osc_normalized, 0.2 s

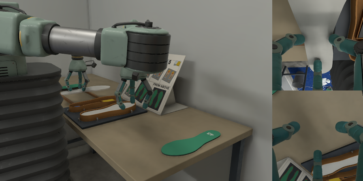R 420 -219 930, -1 -1 -100, -56 83 0, 70, tips 0 -43 146, 37 22 146, -37 21 147. L 374 274 890, -3 1 -100, 52 -86 -2, 55, tips 0 31 147, 27 -18 148, -38 -22 146. Base. Camera 42 -866 1176, 50 83 -26, 86 -52 -1

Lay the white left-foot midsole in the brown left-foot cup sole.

[0.000, -0.002, 0.000, 0.000, 0.000, 0.000, 0.02, 0.000, 0.000, 0.000, 0.000, 0.000, 0.000, 0.000, 0.000, 0.000, 0.029, -0.238, -0.005, 0.006, 0.003, 0.035, 0.43, 0.000, 0.000, 0.000, 0.000, 0.000, 0.000, 0.000, 0.000, 0.000, 0.000, 0.000, 0.000]
